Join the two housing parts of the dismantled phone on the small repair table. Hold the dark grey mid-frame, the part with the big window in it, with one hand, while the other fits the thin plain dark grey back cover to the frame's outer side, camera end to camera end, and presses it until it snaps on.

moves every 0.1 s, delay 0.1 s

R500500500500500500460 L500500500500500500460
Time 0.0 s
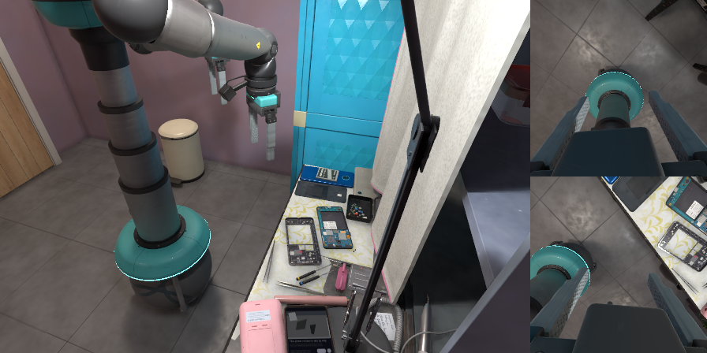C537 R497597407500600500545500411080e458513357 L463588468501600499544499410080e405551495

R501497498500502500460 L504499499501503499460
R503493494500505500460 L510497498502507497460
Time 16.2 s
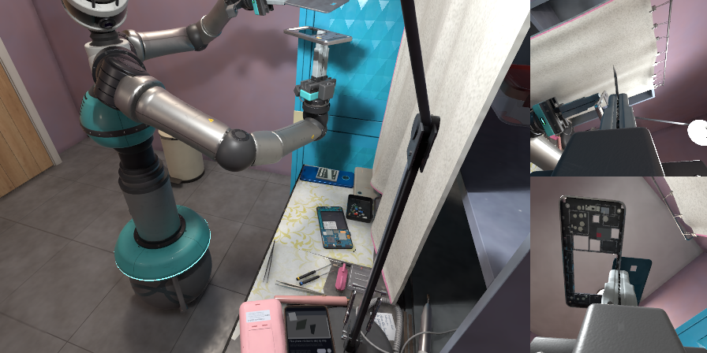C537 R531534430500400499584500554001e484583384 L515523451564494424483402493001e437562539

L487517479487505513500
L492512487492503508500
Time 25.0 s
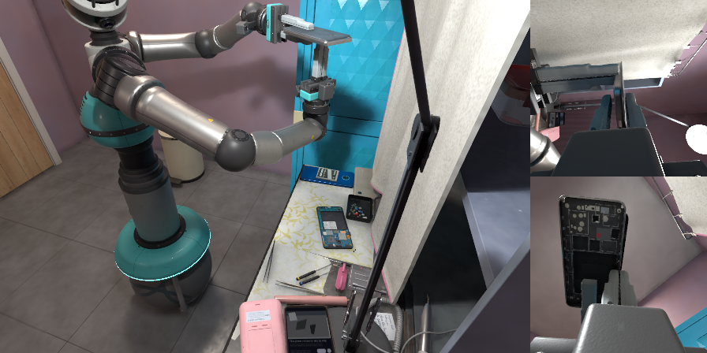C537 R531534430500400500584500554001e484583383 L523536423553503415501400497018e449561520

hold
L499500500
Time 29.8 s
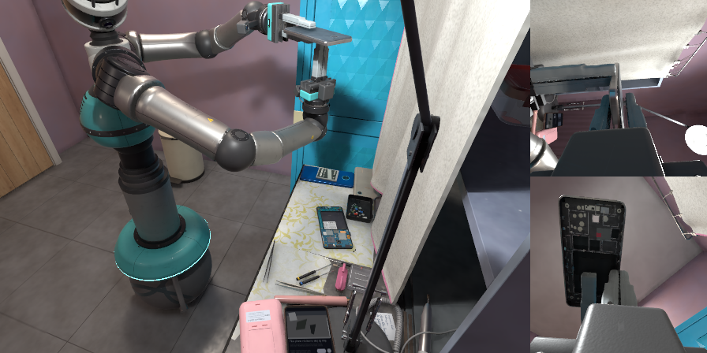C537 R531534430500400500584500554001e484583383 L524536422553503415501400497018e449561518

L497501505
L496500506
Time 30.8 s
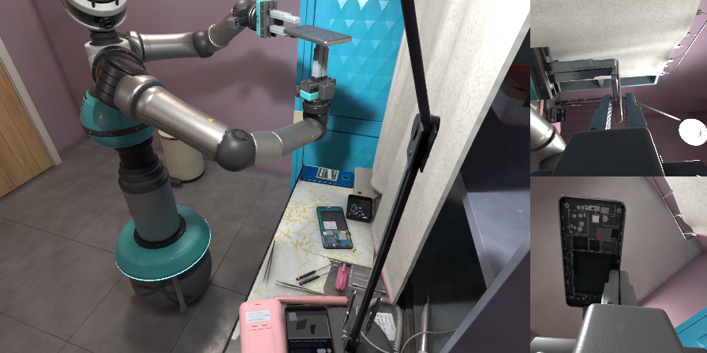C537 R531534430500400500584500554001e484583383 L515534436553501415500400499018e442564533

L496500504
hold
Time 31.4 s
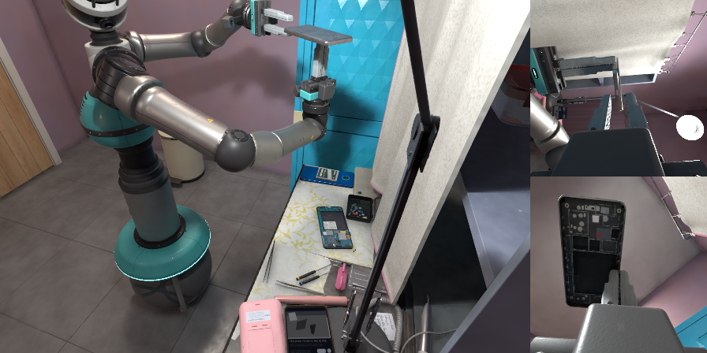C537 R533534429506400501583505555001e482582379 L512534440553501415500400499029e438565537

R516500480493495525500 L476500535
R516504479492495528500 L479500530
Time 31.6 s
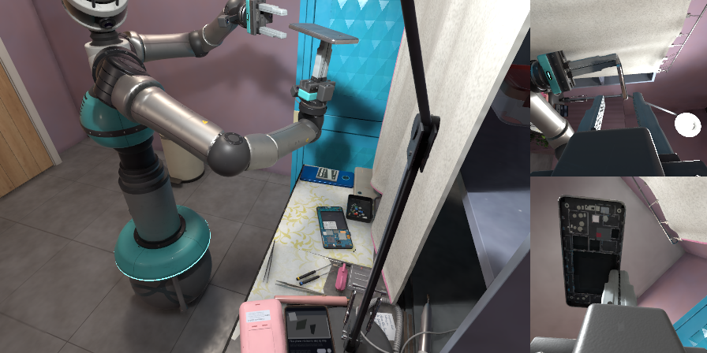C537 R536534425521402506580521557001e477578369 L507534447553501415500400499040e433567543

R515509481491495528500 L485500520500501500500
R513516482491495528500 L493501509
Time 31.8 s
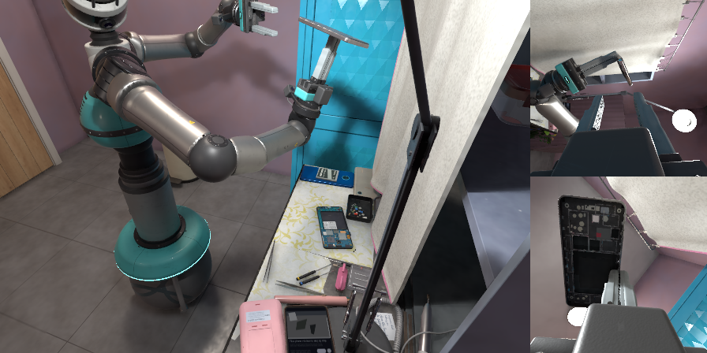C537 R539535421541410513571541558001e470572360 L503534454553501415500400499040e429568546

R511522484491495528500
R509527485490495528500
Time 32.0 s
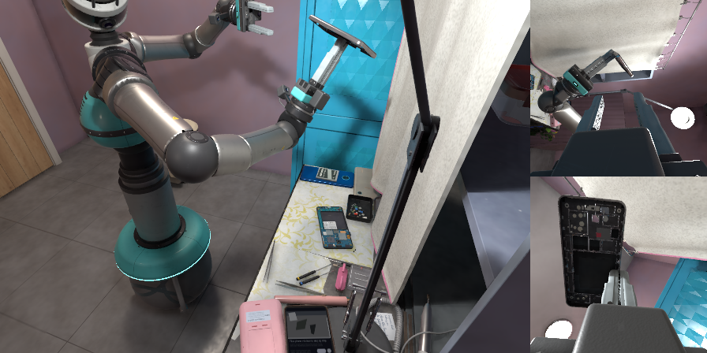C537 R542539417559422521558559557001e463565353 L502534455553501415500400499040e429569547

R507531486489494528500
R504535487489494528500 L500500500
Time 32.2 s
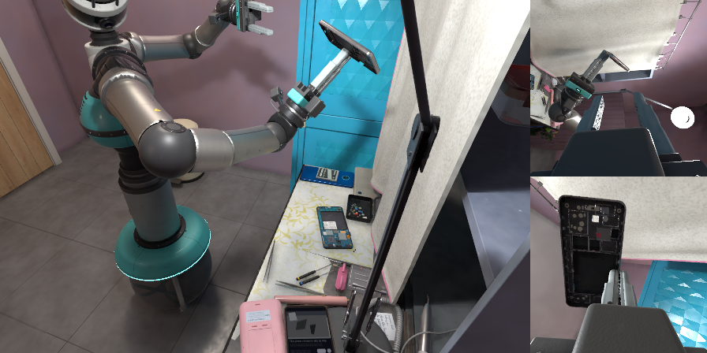C537 R544545414573438530541574554001e456557348 L502534455553501415500400499040e429569547

R502539488489495527500
R499542488488496527500e470473491
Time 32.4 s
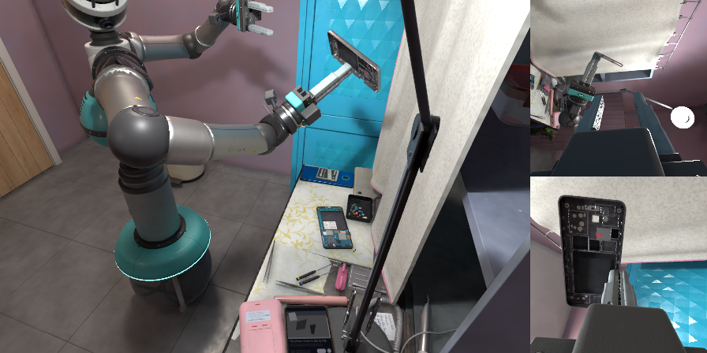C537 R544554411582457537522585548001e449549345 L502534455553501415500400499040e429569547

R497544487487496527500e472474494
R494546486487496527500
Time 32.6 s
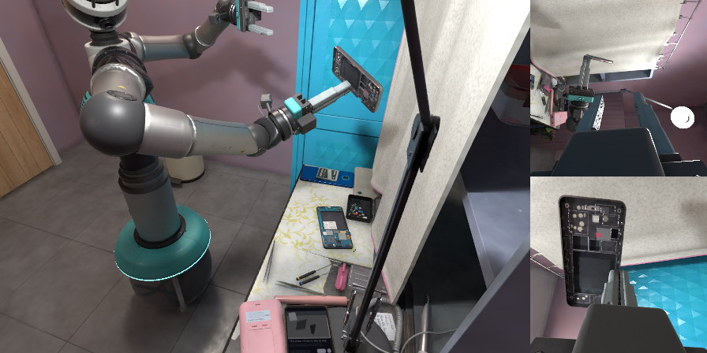C537 R544563408588478543503591540001e443544344 L502534455553501415500400499040e429569547

R492548486487496527500
R490548485486497527500
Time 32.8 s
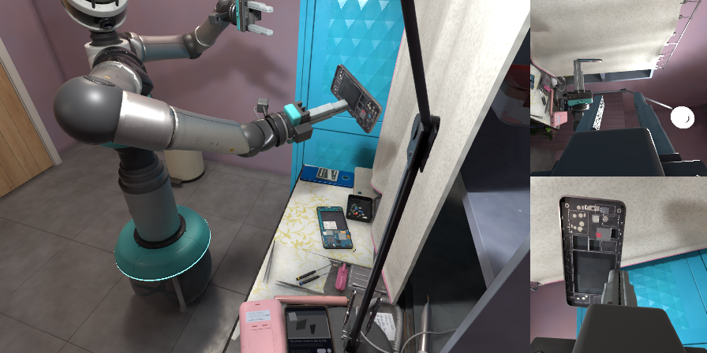C537 R542574405588501547483593531001e439539344 L502534455553501415500400499040e429569547

R488548483486498527500
R486547481486499527500
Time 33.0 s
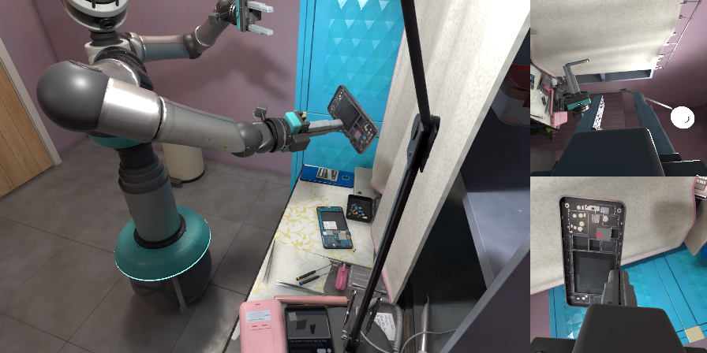C537 R540584402585524547463591521001e438535345 L502534455553501415500400499040e429569547

R484546479485499527500
R482544477485499527500
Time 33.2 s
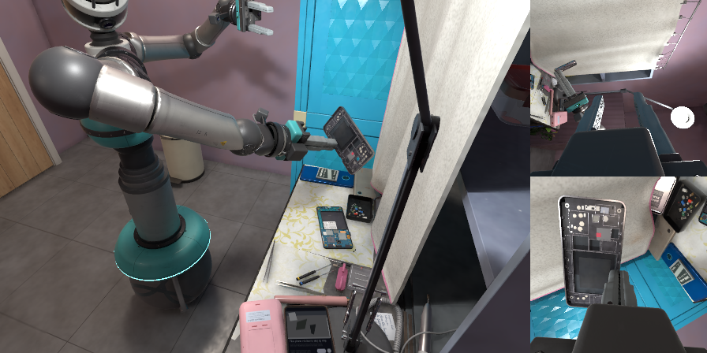C537 R536594397578545544445583511001e438530347 L502534455553501415500400499040e429569547

R481542476485501526500
R478539476485502526500
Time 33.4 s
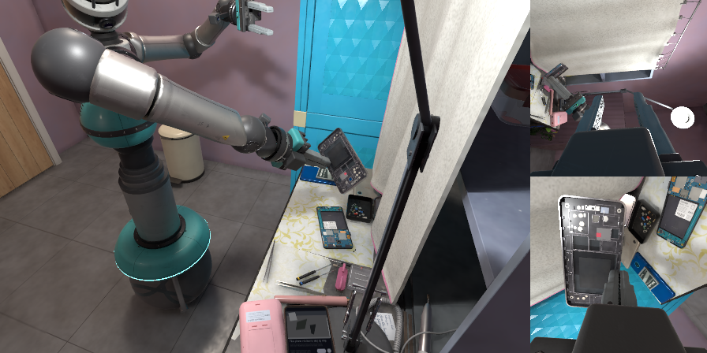C537 R532604392566564538430571502001e442525350 L502534455553501415500400499040e429569547

R476536476485503527500
R474532476486504527500
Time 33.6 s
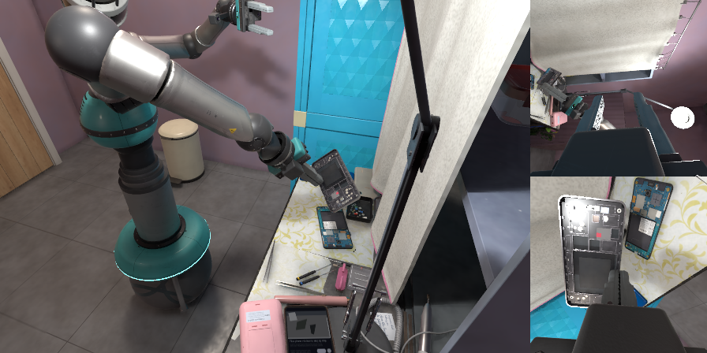C537 R527612387552580529417556496001e447521355 L502534455553501415500400499040e429569547

R471528477487504527500
R469522479487505526500
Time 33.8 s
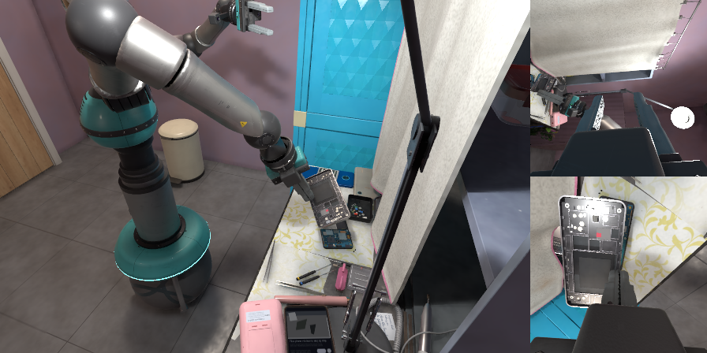C537 R521619381535592518407537494001e452519359 L502534455553501415500400499040e429569547

R469518481488506525500
R477518487491505519500
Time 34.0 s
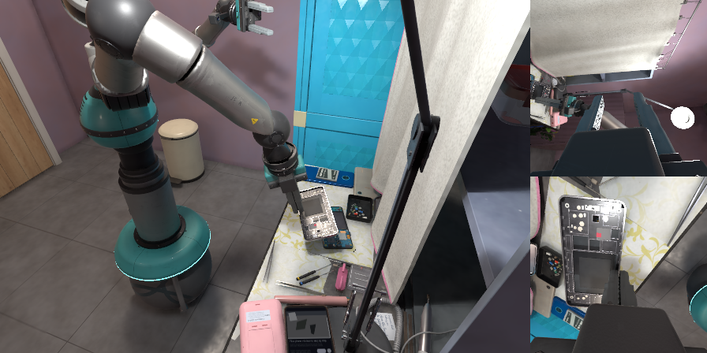C537 R514624377517598508402518495001e457518362 L502534455553501415500400499040e429568547

R487520493495503512500e520508509
R496522498
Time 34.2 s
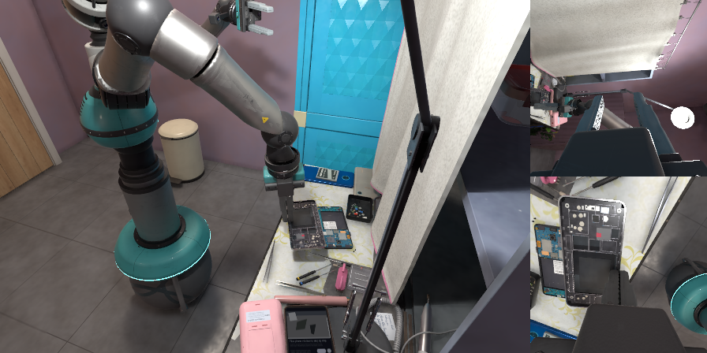C537 R510628374505600502400505498001e462520364 L502534455553501415500400499040e429568547

R502521501499500501500
R503517501
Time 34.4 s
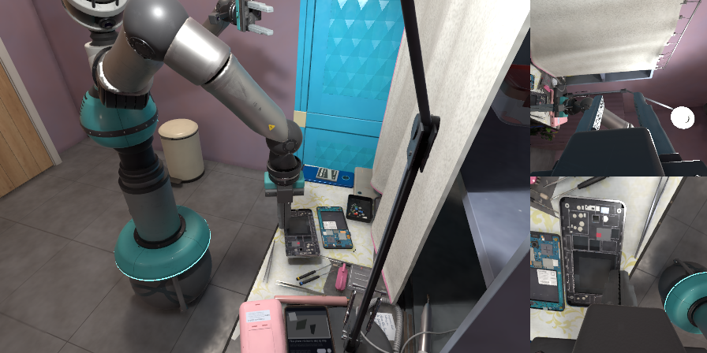C537 R510632374502600501400502498001e465523365 L502534455553501415500400499040e429568547

R502512501
R501506501
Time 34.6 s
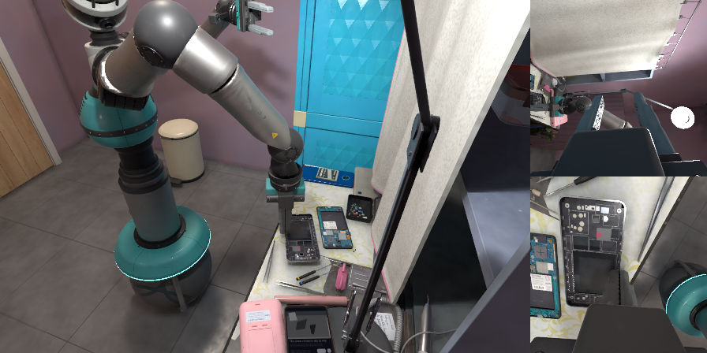C537 R510636374502600500400502498001e466525365 L502534455553501415500400499040e429568547

R500503500
hold
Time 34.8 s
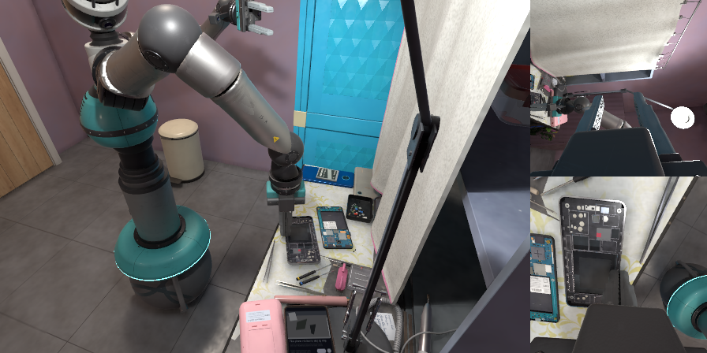C537 R510637374502600500400502498001e466525365 L502534455553501415500400499040e429568547

hold
R500500500
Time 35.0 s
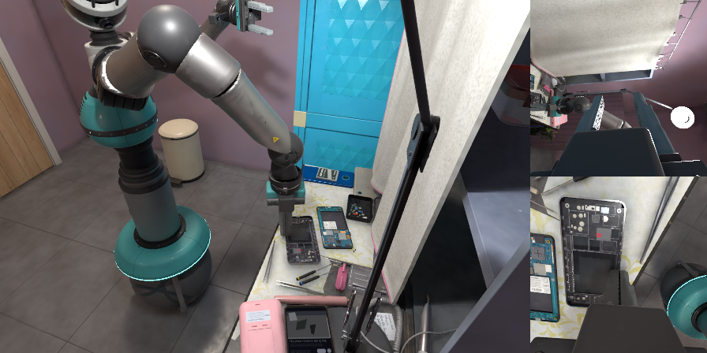C537 R510637374502600501400502498001e466525365 L502534455553501415500400499040e429569547

hold
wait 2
R500500500500500500514
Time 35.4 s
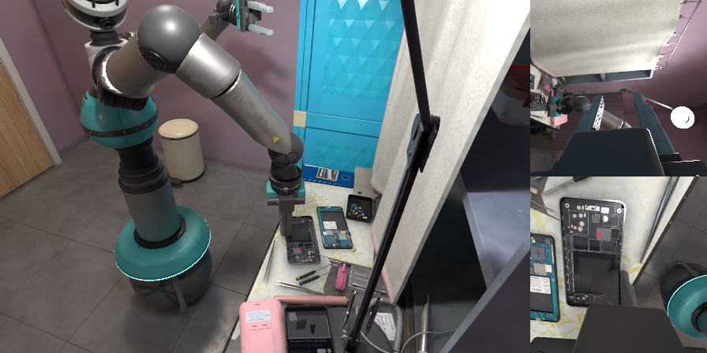C537 R511637374502600501400502498001e466525365 L502534455553501415500400499040e429569547

R500500500500500500508
hold
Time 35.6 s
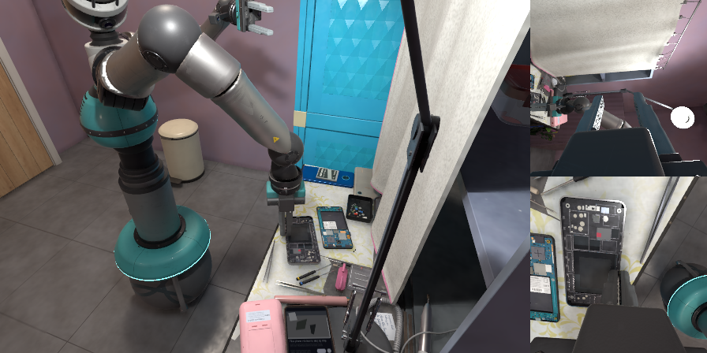C537 R510637374502600501400502498011e466525365 L502534455553501415500400499040e429569547

R500498500
R499494499500500500538
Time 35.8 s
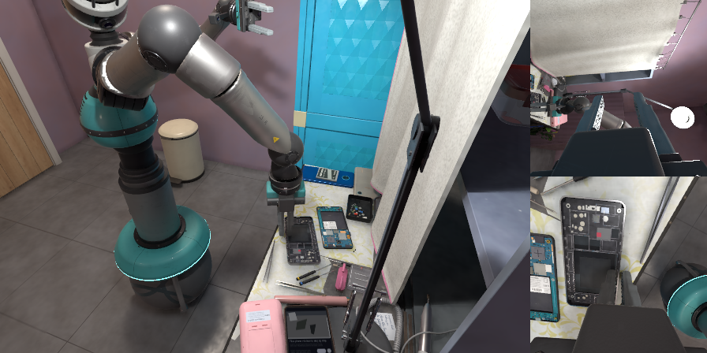C537 R511637374502600501400502498007e466525365 L502534455553501415500400499040e429569547

R498487498
R496480497
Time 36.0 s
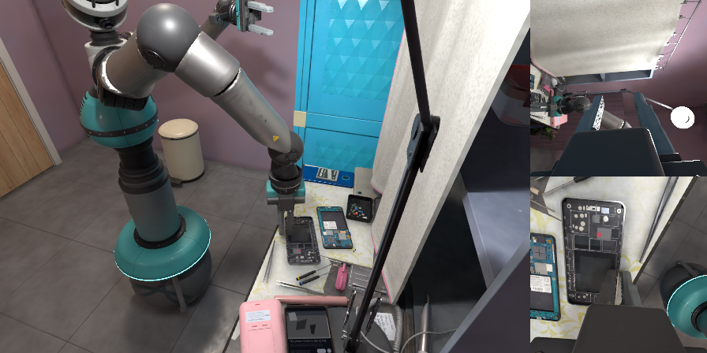C537 R510635374502600501400502498013e465523365 L502534455553501415500400499040e429569547

R491474491
R485469485
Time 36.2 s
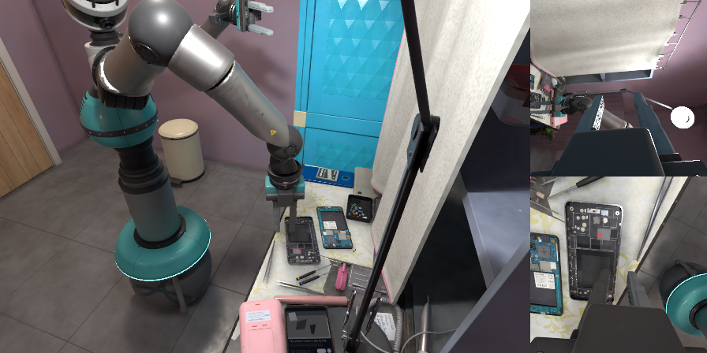C537 R509630373502600501400502498031e460520364 L502534455553501415500400499040e429569547

R481466481
R480466480
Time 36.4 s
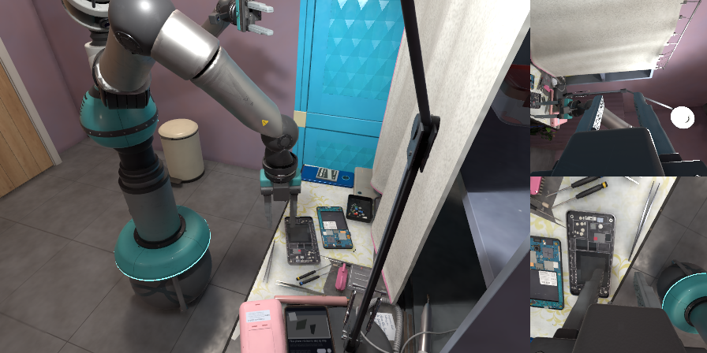C537 R504621368503600501400503498045e453515362 L502534455553501415500400499040e429569547

R483474484
R489483490
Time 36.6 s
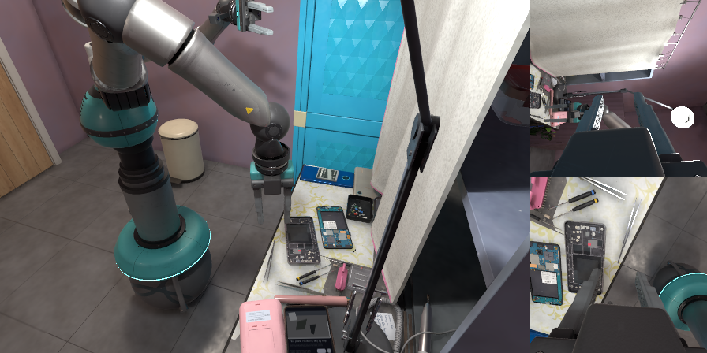C537 R501615365503600501400503498045e447512362 L502534455553501415500400499040e429569547

R494491495
R498497498
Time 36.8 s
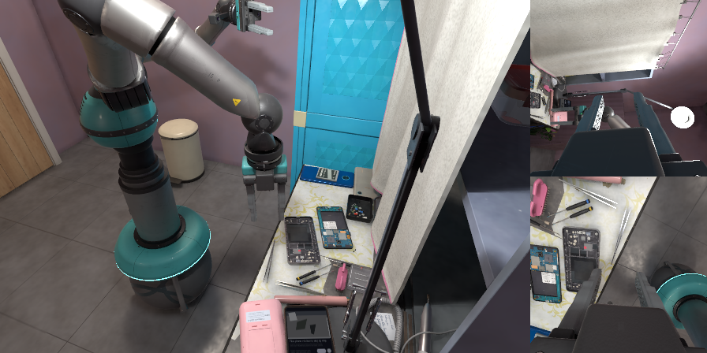C537 R499612364503600501400503498045e444511361 L502534455553501415500400499040e429569547

hold
hold
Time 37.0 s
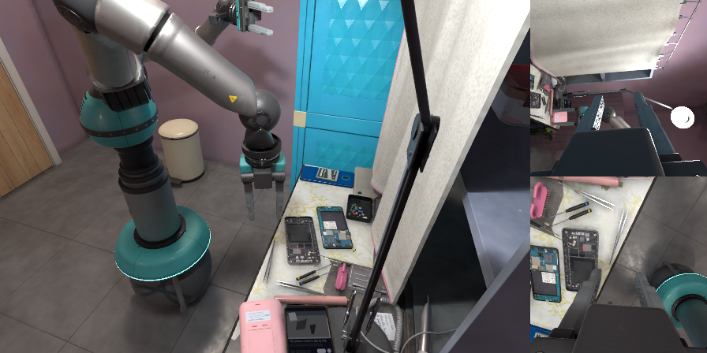C537 R499612363502600501400502498045e444511361 L502534455553501415500400499040e429569547

hold
hold
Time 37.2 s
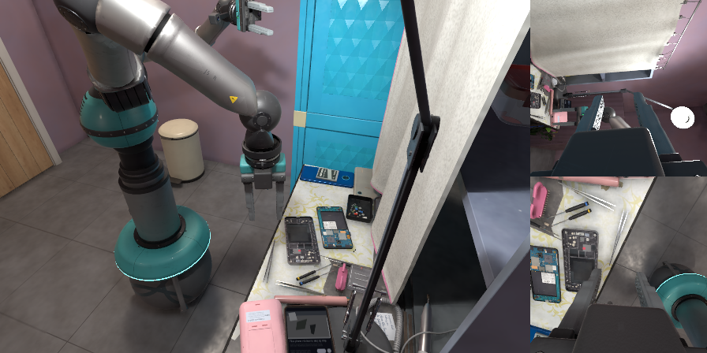C537 R499612363502600501400502498045e444511361 L502534455553501415500400499040e429569547

hold
hold
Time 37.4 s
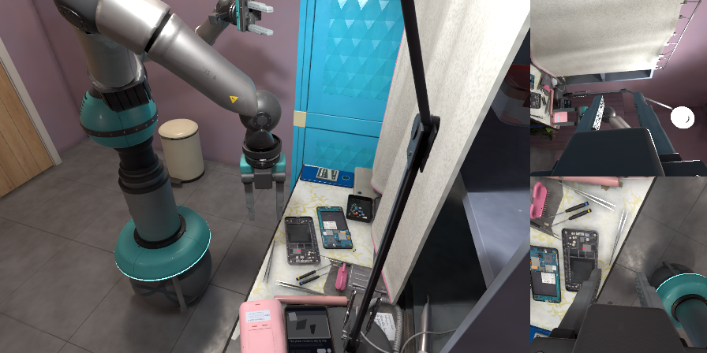C537 R499612363502600501400502498045e444511361 L502534455553501415500400499040e429569547

hold
hold
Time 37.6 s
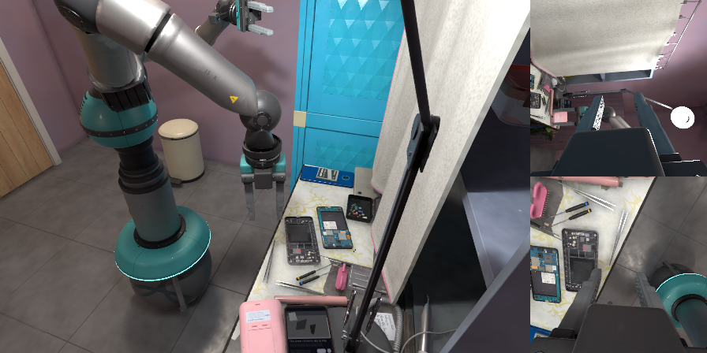C537 R499612363502600501400502498045e444511361 L502534455553501415500400499040e429569547

hold
hold
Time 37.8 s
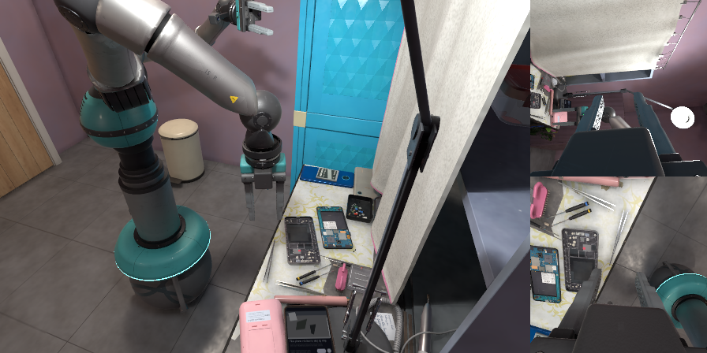C537 R499612363502600501400502498045e444511361 L502534455553501415500400499040e429569547

done
